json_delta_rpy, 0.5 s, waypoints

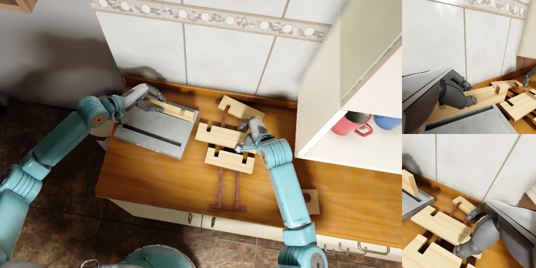R 586 -261 71, -3 37 -93, 99 -8 -6, 70, tips 15 4 125, 21 89 126, 4 89 126. L 631 12 126, 3 -69 -72, -98 14 -16, 8, tips 14 -38 125, 21 -62 127, 2 -61 128. Base. Camera 202 -178 1044, 36 5 -93, 16 -99 1

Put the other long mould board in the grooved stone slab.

{"right": {"position": {"x": 8.3, "y": -3.0, "z": -8.9}, "rotation": {"roll": -1.4, "pitch": -3.5, "yaw": 0.2}, "thumb": {"thumb_x": -0.3, "thumb_y": -0.4, "thumb_z": 0.0}, "index": {"index_x": 0.1, "index_y": 0.2, "index_z": 0.0}, "middle": {"middle_x": 0.1, "middle_y": -0.2, "middle_z": 0.0}}, "left": {"position": {"x": 25.1, "y": 15.8, "z": -31.4}, "rotation": {"roll": -0.7, "pitch": 5.1, "yaw": 1.9}, "grip": 0.00, "thumb": {"thumb_x": 0.4, "thumb_y": -9.4, "thumb_z": -2.9}, "index": {"index_x": 0.5, "index_y": 4.0, "index_z": -1.7}, "middle": {"middle_x": 0.9, "middle_y": 4.8, "middle_z": -3.2}}, "base": {"forward": 0.0, "left": -0.2, "turn_left": 0.0}}
